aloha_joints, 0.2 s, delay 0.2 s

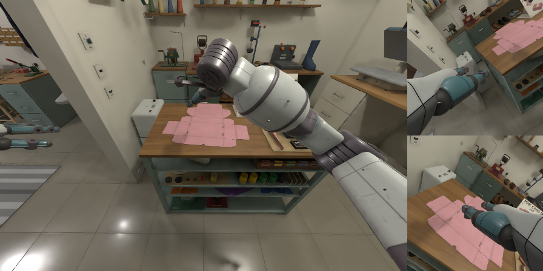R joints 99 27 -55 116 45 -108 62, 705 -8 1059, -2 -2 -100, 100 4 -2, 58, tips 89 108 107, 47 181 115, 8 192 124. L joints 10 62 53 133 76 -96 17, 463 514 1062, -2 0 -100, -100 4 2, 59, tips 89 -108 107, 46 -181 115, 8 -194 120. Torso joints 402. Base. Head 0 40. Camera 231 2 1363, 77 0 -64, 0 -100 0
[0.168, 1.074, 0.934, 2.320, 1.326, -1.671, 0.292, 0.50, 0.089, -0.108, 0.107, 0.046, -0.181, 0.115, 0.008, -0.194, 0.120, 1.727, 0.480, -0.958, 2.017, 0.790, -1.881, 1.080, 0.49, 0.089, 0.108, 0.107, 0.047, 0.181, 0.115, 0.008, 0.192, 0.124, 0.402, 0.000, 0.000, 0.000, -0.001, 0.699]

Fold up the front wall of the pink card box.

[0.233, 1.373, 0.596, 2.181, 1.382, -1.377, 0.306, 0.50, 0.089, -0.108, 0.107, 0.046, -0.181, 0.115, 0.008, -0.194, 0.120, 1.722, 0.646, -0.942, 1.902, 0.953, -1.671, 0.791, 0.49, 0.089, 0.108, 0.107, 0.047, 0.181, 0.115, 0.007, 0.194, 0.121, 0.403, 0.000, 0.000, 0.000, 0.000, 0.699]
